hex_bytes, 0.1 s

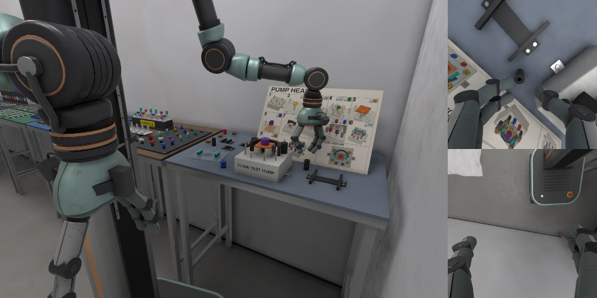R -146 237 236, 0 100 0, 30 0 95, 126, tips 0 -75 146, 12 74 147, -12 74 147. L 284 294 770, 0 100 1, -97 0 -23, 27, tips 0 24 146, 12 -20 146, -12 -19 147. Base. Camera 374, -1 35 94, 100 2 0

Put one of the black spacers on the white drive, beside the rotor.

800800800800800800000800800800800800800800800800800800811800800800CCF800800800800800800800800800800800800
